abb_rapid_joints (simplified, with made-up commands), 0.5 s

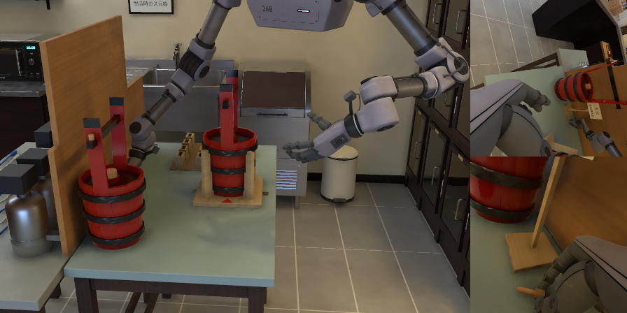R joints -6 29 50 94 -24 -51, 305 -476 5, 7 27 -96, 97 -23 0, 4, tips 15 28 125, 21 51 125, 5 44 65, -12 41 58, -27 37 55. L joints -28 40 128 90 -60 55, 278 162 362, -30 -95 -8, -72 17 67, 96, tips 15 12 123, 26 -105 124, 5 -106 125, -16 -106 122, -40 -102 103. Torso joints 784. Base. Camera 1435 746 795, -77 -53 -37, -57 82 0
T_ROB_R: MoveAbsJ [-6.3,29.1,49.9,94.0,-23.8,-51.4], v10, fine, tool0;
T_ROB_R: g_MoveTo 3.8;
T_ROB_R: Set_thumb [15.2,28.4,125.0];
T_ROB_R: Set_index [20.7,50.9,125.2];
T_ROB_R: Set_middle [5.0,43.5,65.2];
T_ROB_R: Set_ring [-11.6,41.1,58.1];
T_ROB_R: Set_little [-26.9,36.6,54.6];
T_ROB_L: MoveAbsJ [-27.9,39.9,127.9,89.8,-60.0,55.0], v10, fine, tool0;
T_ROB_L: g_MoveTo 96.0;
T_ROB_L: Set_thumb [15.1,12.0,123.1];
T_ROB_L: Set_index [25.9,-105.5,124.4];
T_ROB_L: Set_middle [5.0,-106.2,125.3];
T_ROB_L: Set_ring [-16.1,-106.3,121.7];
T_ROB_L: Set_little [-39.7,-102.1,103.2];
Set_torso [783.9];
Set_base [0.0,0.0,0.0];

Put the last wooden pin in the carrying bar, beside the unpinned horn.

T_ROB_R: MoveAbsJ [-11.4,29.9,59.1,85.4,-22.3,-39.8], v80, fine, tool0;
T_ROB_R: g_MoveTo 0.0;
T_ROB_R: Set_thumb [16.1,34.5,124.1];
T_ROB_R: Set_index [19.9,40.9,120.4];
T_ROB_R: Set_middle [5.0,43.5,65.8];
T_ROB_R: Set_ring [-11.4,40.6,58.2];
T_ROB_R: Set_little [-27.1,36.5,54.6];
T_ROB_L: MoveAbsJ [-28.0,39.9,128.0,89.7,-60.0,55.0], v10, fine, tool0;
T_ROB_L: Set_thumb [15.0,12.0,123.1];
T_ROB_L: Set_index [25.9,-105.4,124.4];
Set_base [-0.3,-0.1,0.0];
